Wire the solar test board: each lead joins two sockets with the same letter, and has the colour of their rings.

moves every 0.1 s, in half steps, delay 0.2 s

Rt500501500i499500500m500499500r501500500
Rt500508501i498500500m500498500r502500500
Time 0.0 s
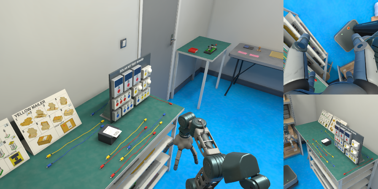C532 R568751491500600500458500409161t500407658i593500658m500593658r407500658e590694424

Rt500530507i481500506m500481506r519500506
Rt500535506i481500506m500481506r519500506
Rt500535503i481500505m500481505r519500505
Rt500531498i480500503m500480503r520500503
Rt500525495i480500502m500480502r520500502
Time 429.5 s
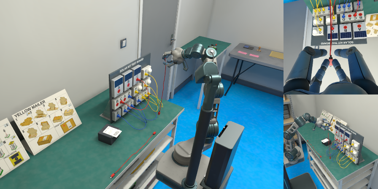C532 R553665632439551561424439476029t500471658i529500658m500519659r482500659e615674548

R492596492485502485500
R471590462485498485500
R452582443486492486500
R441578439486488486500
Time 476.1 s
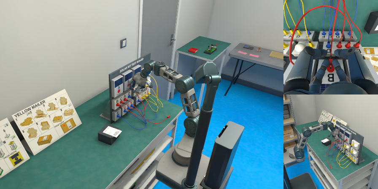C532 R497731641459587528409464477028t500472657i528500658m500519660r482500660e577681575

hold
R491500505
R483500510
R480500511
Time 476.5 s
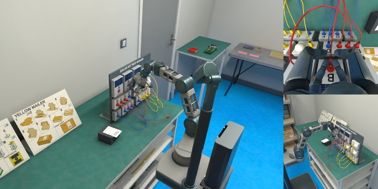C532 R497731641459587529409464477028t500472657i528500658m500519660r482500660e577681575

R487498510
R491496505503502503500
R491496505505502504500
R491496505506500507500
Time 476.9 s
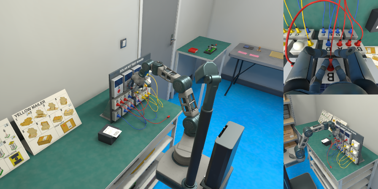C532 R494730643459587529409464477028t500472657i528500658m500518660r482500660e574682577

R491496505507498509500m500496497r504500497
R491496505508500512500r503500497
R489494506507500509500
Rm500494496r506500496
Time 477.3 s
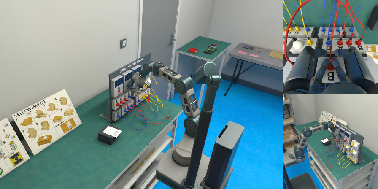C532 R494731643455584532411461476028t500472657i528500658m500518659r481500659e576682576

R489494506503500503500m500492496r509500495
Rm500491495r512500494
hold
hold
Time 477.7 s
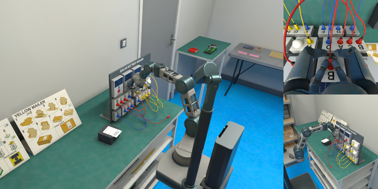C532 R494731644453582533412460476027t500472657i528500658m500517657r481500658e578681574

R490492504504498506500
R488490504507498509500
R488490504508500512500
R485488505510500513500
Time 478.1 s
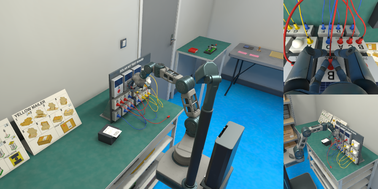C532 R494730644452581534413458475027t500472657i528500658m500517657r481500658e578681574

R485488505510500513500m500498502r506500500
R488492504509500510500m500494501r508500500
Rm500492500
R490498502m500490497r511500497
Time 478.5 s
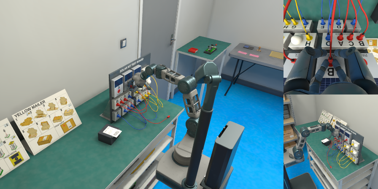C532 R492729644446575538416453473028t500472657i528500658m500518658r481500659e581680572

R490502502m500488495r514500494
R490504504m500488494
hold
R490506504e495510507
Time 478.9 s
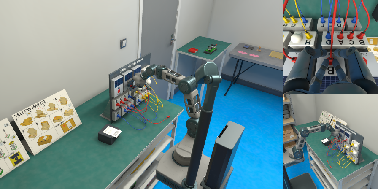C532 R492728644445573540417452472027t500472657i528500658m500518660r481500660e582680571

hold
hold
hold
Rm500508500r496500500
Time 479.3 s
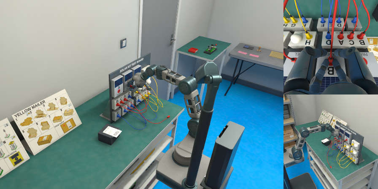C532 R492728645445573540417452472028t500472657i528500658m500518659r482500660e582681571

Rr494500500
Rm500508500r493500501
R491502501m500510502r493500502
Rm500511503r492500503
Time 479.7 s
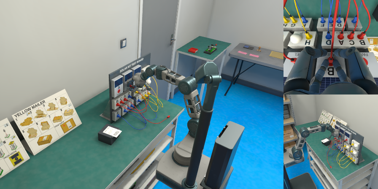C532 R492729645445573540417452472030t500472657i528500658m500521658r480500659e582681571

Rm500509504r494500503
Rm500505504r497500503
Rm500502503r499500503
Rm500501502
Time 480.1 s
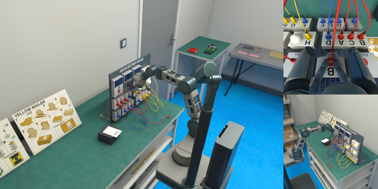C532 R492729645445573540417452472031t500472657i528500658m500522658r480500659e582681571

Rm500502502r498500502
R490502502500498500500
hold
hold
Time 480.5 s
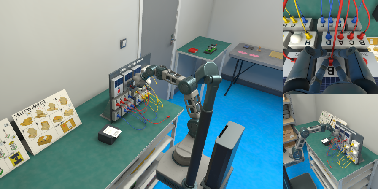C532 R492728644445573540417452472030t500472657i528500658m500521660r481500661e582681571

R496500498508498512500
R502496494515500521500
R506490490518500525500m500502500r498500499
R510490487516500524500m500502499r496500499
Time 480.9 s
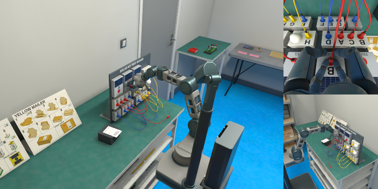C532 R492728644441569542419449470031t500472657i528500658m500521660r480500661e584681570

R510494491509500515500m500501499r494500499
R506498496504500506500m500500499r498500498
R500500500m500500499
Rm500501499r501500498
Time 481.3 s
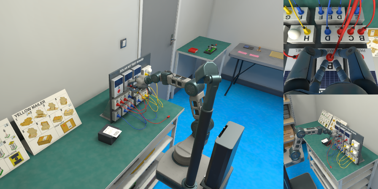C532 R494726643433556548427442465033t500472657i528500658m500523660r475500660e590679564

Rm500501499
Rm500501499r500500499
hold
R500496500
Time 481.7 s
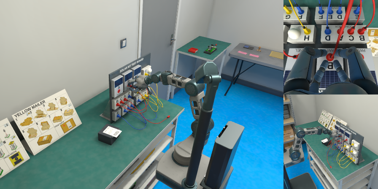C532 R494726643432556548427442465033t500472657i528500658m500524658r476500658e591679564

R499494497
R499494497
hold
hold
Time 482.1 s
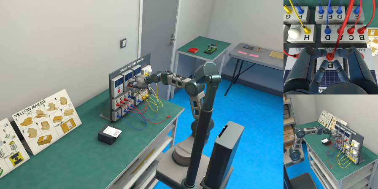C532 R494725642432556548427442465033t500472657i528500658m500524658r476500658e591679564

hold
Rt500513501i492500501m500492500r508500500
hold
Rt500511500i492500501
Rt500505499i492500500
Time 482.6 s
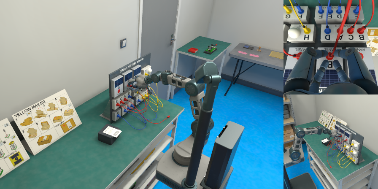C532 R494725642432556548427442465023t500479658i525500659m500521658r480500658e591679564

Rt500506498i491500499
Rt500507498i491500499
Rt500507498i491500499
Rt500507497i489500497
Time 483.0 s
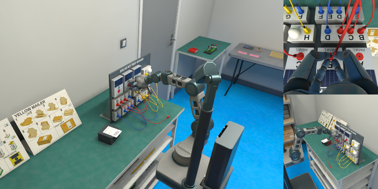C532 R494725642433556548427442465012t500486658i517500660m500516658r484500658e591679564

Rt500506496i488500496
hold
Rt500504496
Rt500503497
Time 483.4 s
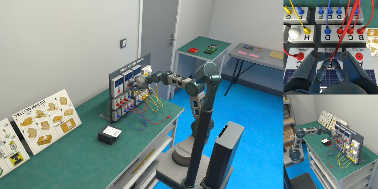C532 R494725642433556548427442465010t500487657i515500661m500516658r484500658e591679564

hold
R498498506
R499496508
R496496509
